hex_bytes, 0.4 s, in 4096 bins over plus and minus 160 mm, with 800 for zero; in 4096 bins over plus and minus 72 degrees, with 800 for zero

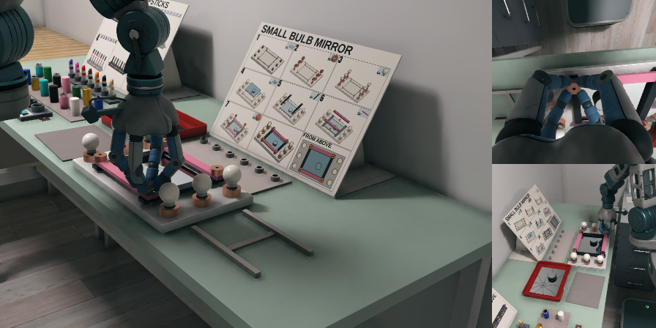R -157 436 965, 0 100 0, 20 1 98, 20, tips 0 -19 157, 20 0 157, 0 20 157, -20 0 157. Camera 501, 1 38 92, 100 -4 0

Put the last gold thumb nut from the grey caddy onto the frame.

7F6806835800800800DC08007A181A8A580083B8008A883D76180083C
